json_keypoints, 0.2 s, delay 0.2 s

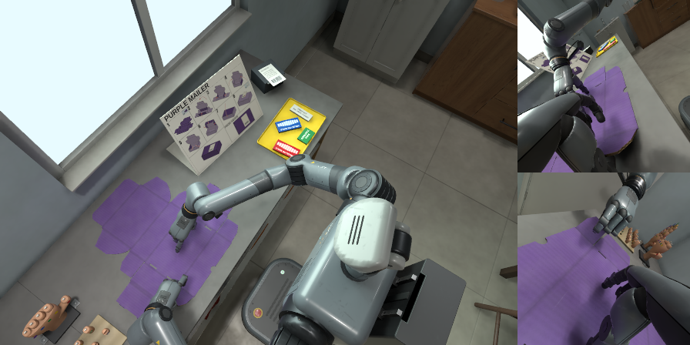R 534 89 15, 12 3 -99, -1 100 3, 69, tips 17 -12 122, 29 103 124, 6 44 75, -13 40 67. L 423 259 36, 3 -12 -99, -31 94 -12, 32, tips 18 -14 110, 27 -80 111, 6 -44 75, -13 -40 67. Camera 189 248 1232, 19 -40 -90, -83 -55 6
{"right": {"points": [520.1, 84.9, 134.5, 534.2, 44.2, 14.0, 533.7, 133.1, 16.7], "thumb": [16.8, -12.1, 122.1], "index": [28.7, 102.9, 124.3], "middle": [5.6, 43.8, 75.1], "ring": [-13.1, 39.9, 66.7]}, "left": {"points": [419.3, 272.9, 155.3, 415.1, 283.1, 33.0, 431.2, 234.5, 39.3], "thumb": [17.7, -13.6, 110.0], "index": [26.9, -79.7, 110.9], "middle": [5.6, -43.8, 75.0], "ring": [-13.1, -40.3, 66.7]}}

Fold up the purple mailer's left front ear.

{"right": {"points": [520.4, 84.2, 116.5, 533.3, 49.1, -3.5, 533.5, 123.5, -2.1], "thumb": [22.3, 7.1, 126.7], "index": [27.8, 88.1, 127.2], "middle": [5.6, 44.3, 75.0], "ring": [-13.0, 39.9, 66.6]}, "left": {"points": [423.0, 223.3, 178.4, 418.2, 233.5, 56.2, 434.5, 184.3, 62.5], "thumb": [16.7, -12.6, 110.0], "index": [27.4, -79.3, 111.5], "middle": [5.6, -43.8, 75.1], "ring": [-13.2, -40.3, 67.1]}}
